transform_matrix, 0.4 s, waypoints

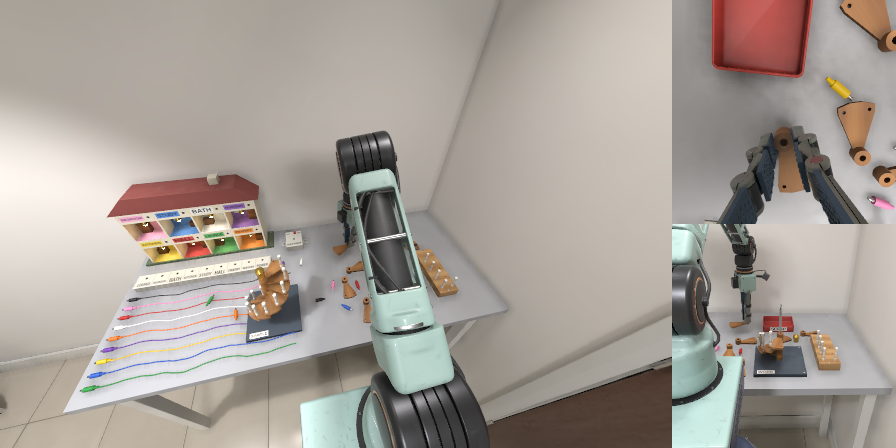R 616 -66 66, 0 0 -100, -93 -37 0, 20. Base. Camera 2 118 728, 73 -15 -67, -21 -98 0
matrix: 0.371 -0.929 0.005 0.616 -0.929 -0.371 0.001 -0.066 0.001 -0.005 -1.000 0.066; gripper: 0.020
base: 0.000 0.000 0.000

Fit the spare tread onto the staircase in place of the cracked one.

matrix: 0.764 -0.646 -0.001 0.559 -0.646 -0.764 0.004 -0.098 -0.004 -0.002 -1.000 0.160; gripper: 0.000
